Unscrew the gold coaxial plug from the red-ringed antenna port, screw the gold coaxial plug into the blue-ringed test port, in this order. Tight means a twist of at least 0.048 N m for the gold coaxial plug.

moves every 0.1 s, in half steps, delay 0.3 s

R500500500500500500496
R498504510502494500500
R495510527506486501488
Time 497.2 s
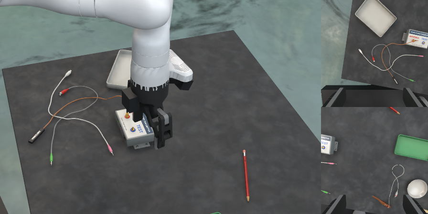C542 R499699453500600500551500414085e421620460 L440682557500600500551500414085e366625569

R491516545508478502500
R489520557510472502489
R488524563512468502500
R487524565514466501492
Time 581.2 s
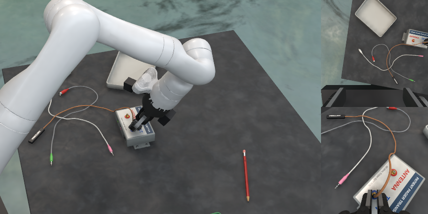C542 R490749510457587526551500586007e461641467 L440682557500600500551500414085e366625569

R498500502498552502500
R498500502498552502500
R498500502500552502500
R498500502500552502500
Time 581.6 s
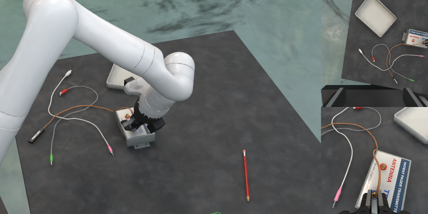C542 R490749510472587541582499558007e453633462 L440682557500600500551500414085e366625569

R498500502498552502500
R497500504498552502500
R497500504500552502500
R497500504500548502500
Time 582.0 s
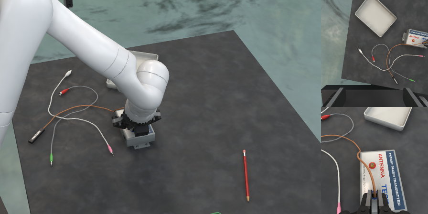C542 R489749509493586550599499514007e440625458 L440682557500600500551500414085e366625569

R498500502500530502500
hold
hold
hold
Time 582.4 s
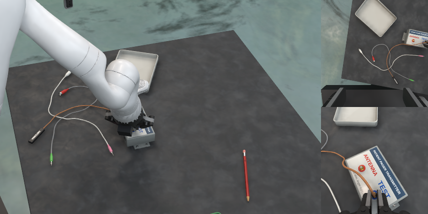C542 R489749509510587549598499482007e431621456 L440682557500600500551500414085e366625569

R500500502500496500507
R500500502500494500500
R500500502500492500500
R500502500500486500500
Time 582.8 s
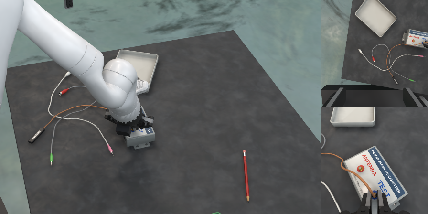C542 R489749509510587549598500481007e430621456 L440682557500600500551500414085e366625569

R502502498500470500500
R504500501500454500500
R504500501500448500500
R504500499500448502500
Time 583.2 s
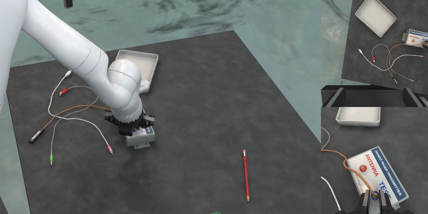C542 R489749510503587550600500495015e434623457 L440682557500600500551500414085e366625569

R502500498502448502500
R504500501502446502500
R504502503500446500500
R504502503500448500500
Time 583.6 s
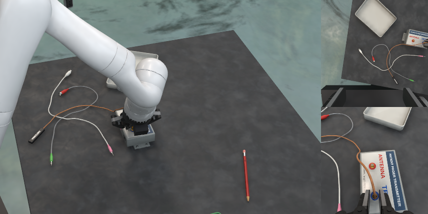C542 R489749510486587548596500529015e442626459 L440682557500600500551500414085e366625569

R502502500500448502500
R502502500500448502500
R501500504500446500500
R501500504500446500500
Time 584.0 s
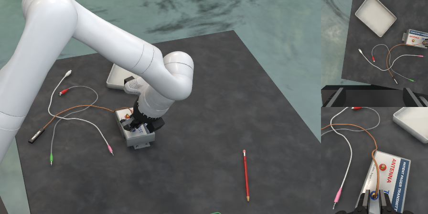C542 R490749510466587537573500568015e455635463 L440682557500600500551500414085e366625569

R501502504500448500500
R501502504500448500500
R499500506500446502500
R499500504500448502500
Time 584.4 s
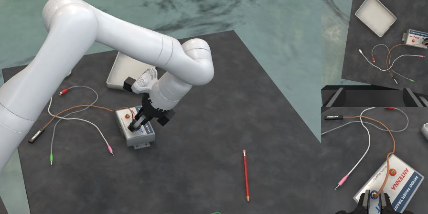C542 R491749510455587520541500591015e462643468 L440682557500600500551500414085e366625569

R500502502500448500500
R500502502500448500492
R497502506498446500500
R499502504498450500500e496528540
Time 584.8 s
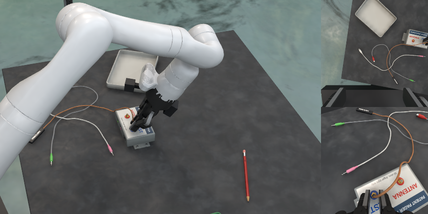C542 R491749511450587504507500600015e466649473 L440682557500600500551500414085e366625569

R497500504500472500500e495516526
R500502500500498500500
R500502500500524500500
R500502500500542500500
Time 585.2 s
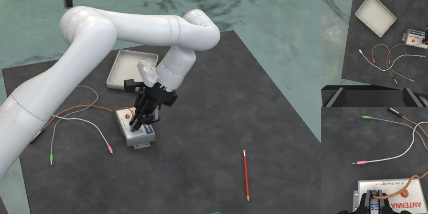C542 R490749511452587484469500595008e467656481 L440682557500600500551500414085e366625569

R500502498500552500497
R500502498500554500500
R498502500500554500500
R498502500500554500500
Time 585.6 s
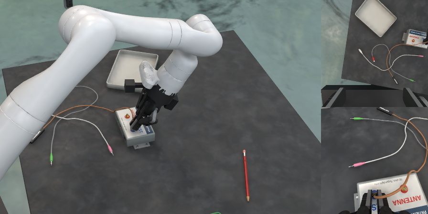C542 R491749511450587495490500600008e467653478 L440682557500600500551500414085e366625569

R498502500498554502500
R498502500498554502500
R498502500500554500500
R498502500500552500500
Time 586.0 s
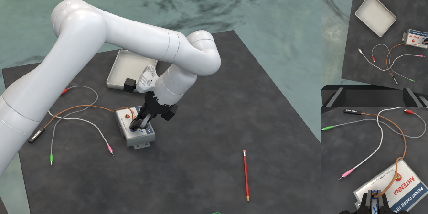C542 R490749510453587517532499595007e464645471 L440682557500600500551500414085e366625569

R498502500498552502500
R498502500498554502500
R498502500498554502500
R498502502498554502500
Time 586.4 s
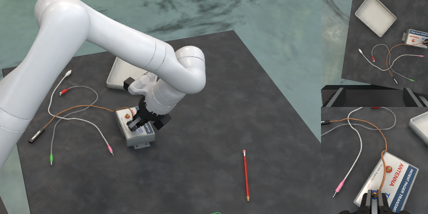C542 R490749510463586535567499574007e458637464 L440682557500600500551500414085e366625569

R498502502500552502500
R498502502500552502500
R498502502498552502500
R497502504498554502500
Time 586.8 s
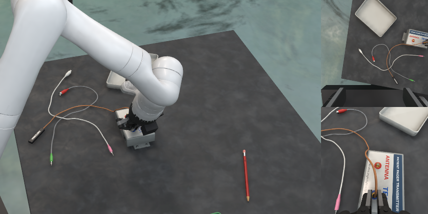C542 R490749509483586548594499535007e446628459 L440682557500600500551500414085e366625569

R497502504500554502500
R497502504500548502500
R498502502500528502500
R500502502500508502500
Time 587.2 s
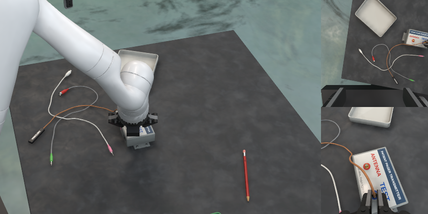C542 R489749509504586550600500493007e434622456 L440682557500600500551500414085e366625569

hold
hold
R500500500500500500500
hold
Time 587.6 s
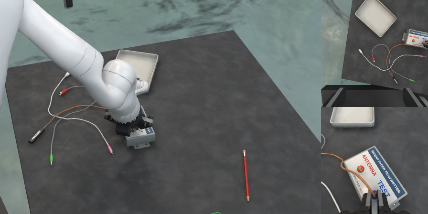C542 R489749509510586549598500480007e431621455 L440682557500600500551500414085e366625569

hold
hold
R500500500500496500507
R500502502498494500500
R500502502498490500500
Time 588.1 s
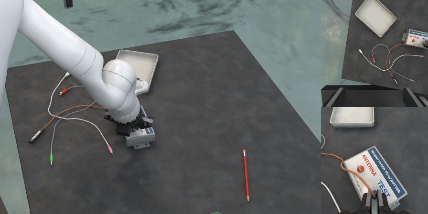C542 R489749509510586549598500480007e431621455 L440682557500600500551500414085e366625569

R500502502500484500500
R502502502500470502500
R504498501500456500500
R504498499500448500500
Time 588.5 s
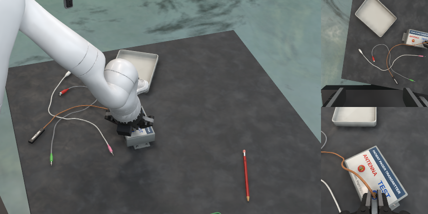C542 R489749509508587549599499484009e431621455 L440682557500600500551500414085e366625569

R502500498502446500500
R504502501502448502500
R504502501500448502500
R504500503500446500500
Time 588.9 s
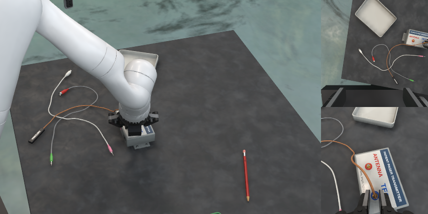C542 R489749510491587549598499519015e442626458 L440682557500600500551500414085e366625569

R504500503500446500500
R504502503500448502500
R502502502500448502500
R502500502500448500500
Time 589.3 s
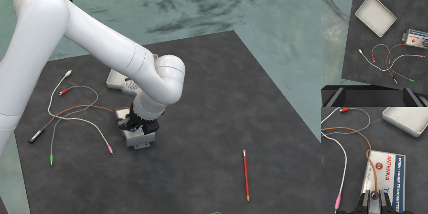C542 R490749510472587541582500557015e453633461 L440682557500600500551500414085e366625569

R501500504500448500500
R501502504500448500500
R499502504500446502500
R499500504500446502500
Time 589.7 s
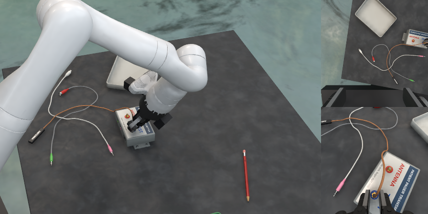C542 R490749510460587529558500581015e459639465 L440682557500600500551500414085e366625569

R499502504500448500500
R499502504500448500500
R499500504500448500492
R499502504500448500500
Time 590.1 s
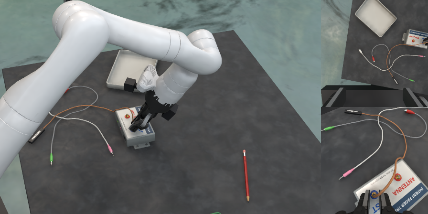C542 R491749511451587508516500599015e466649472 L440682557500600500551500414085e366625569

R499500504500450500500
R498502502498472502500
R498500500498498500500
R498500500500522500500
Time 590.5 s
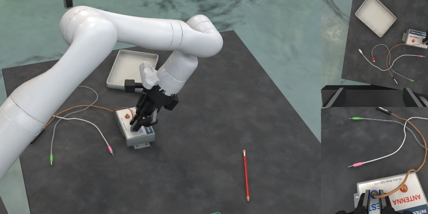C542 R491749511451587491481499598015e468654478 L440682557500600500551500414085e366625569

R500500498500542500500
R498500498500552500497
R498500498500554500500
R498500500500554502500
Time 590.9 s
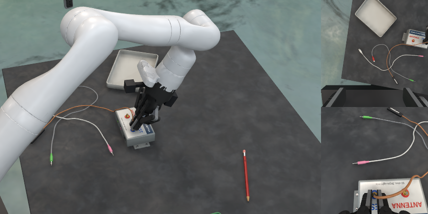C542 R491749511451587490480500598008e468653477 L441682557500600500551500414085e366625569

R498500500500554502500
R498500500498554500500e474466479
R498500500498554500500e469466482
R498500500500552502500
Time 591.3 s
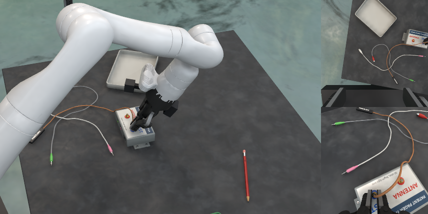C542 R491749511451587509517499599007e466648471 L440682557500600500551500414085e366625569

R498500500500552502500
R496500499498552500500
R496500501498554500500
R496500501498554502500
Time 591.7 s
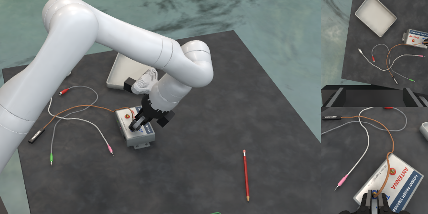C542 R490749510460586531560499580007e458637464 L440682557500600500551500414085e366625569

R498500502500552502500
R496500501500552502500
R498500502500552502500
R497500504498552502500
